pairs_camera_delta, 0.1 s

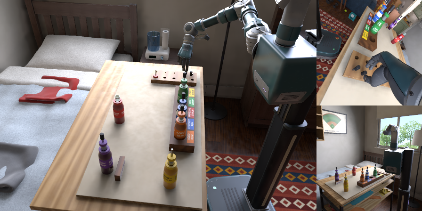R 169 -228 1638, -2 78 63, -32 59 -74, 23, tips 15 28 124, 23 66 126, 7 66 125, -10 41 66, -22 39 60. Base. Camera 934, 2 -78 -63

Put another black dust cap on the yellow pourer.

position x=+0 y=+11 z=+9 thumb thumb_x=+0 thumb_y=+0 thumb_z=+0 index index_x=+0 index_y=+0 index_z=+0 middle middle_x=+0 middle_y=+0 middle_z=+0 ring ring_x=+0 ring_y=+0 ring_z=+0 little little_x=+0 little_y=+0 little_z=+0 | base forward=+0 left=+0 turn_left=+0.0
